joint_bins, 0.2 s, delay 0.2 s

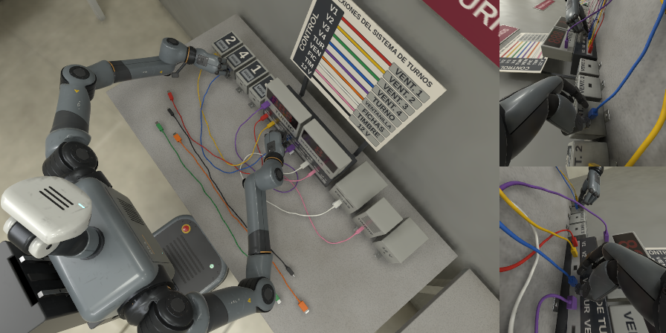R joints 35 27 -56 89 5 -27 -2, 659 43 878, 70 2 -71, 26 93 28, 7, tips 14 31 123, 25 63 124, 6 45 64, -14 42 57. L joints 35 73 -66 67 7 36 21, 666 420 877, 69 -1 -72, -28 92 -28, 7, tips 14 -30 123, 25 -63 124, 6 -45 64, -14 -42 57. Torso joints 663. Base. Camera 289 -246 1982, 18 24 -95, 80 -60 0

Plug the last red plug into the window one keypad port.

100 133 137 162 100 103 139 45 128 128 128 128 128 128 128 128 131 128 129 130 89 150 162 173 147 99 112 50 128 127 128 128 128 128 128 128 131 128 127 130 128 128 128 128
